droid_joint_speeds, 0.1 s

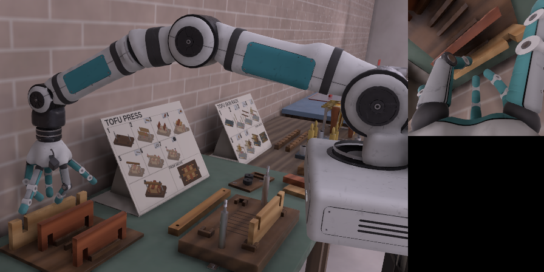R joints 9 71 48 0 61 9, 773 -107 106, 0 0 -100, 96 -30 0, 34, tips 0 -25 146, 112 -36 130, 14 20 146, -15 20 146, -113 -37 129. Torso joints 777. Base. Camera 216 804 563, 18 -95 -26, -98 -21 7

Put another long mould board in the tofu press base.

[0.00, 0.05, -0.03, 0.00, -0.01, 0.00, 0.79, 0.000, 0.000, 0.000, 0.000, 0.000, 0.000, 0.000, 0.000, 0.000, 0.000, 0.000, 0.000, 0.000, 0.000, 0.000, -0.001, 0.000, 0.000, 0.00]
